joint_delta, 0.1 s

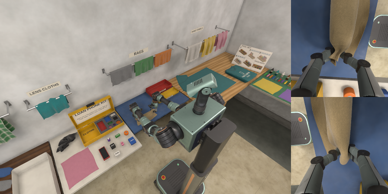R joints 36 -11 55 -3 -88 8, 603 -105 819, 3 12 -99, 100 -2 3, 2, tips 0 -3 144, 12 12 150, -12 20 144. L joints 39 -11 49 -1 -86 6, 614 100 819, 3 -14 -99, -100 1 -3, 8, tips 0 7 145, 12 -9 149, -12 -26 145. Torso joints 763. Base. Camera -237 594 2072, 59 -42 -69, -60 -80 -3

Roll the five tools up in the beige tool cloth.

R489498536499486497498t500509496i500481493m500504501 L488497536496482499492t500491496i500517493m500499500 B500500500
